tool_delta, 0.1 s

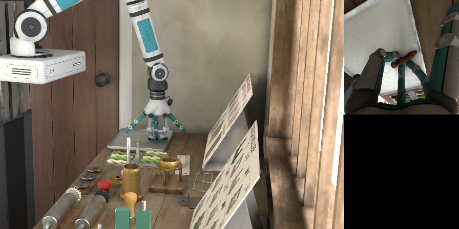R -46 583 2035, 0 100 0, 12 0 -99, 24, tips 0 -21 147, 111 -36 131, 11 16 147, -12 16 147, -113 -36 129. Base. Camera 1423, 1 24 97, 100 -2 0

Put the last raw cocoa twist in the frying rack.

R500500500500500500494t500505500i502499498m498497500r503497500l500500500
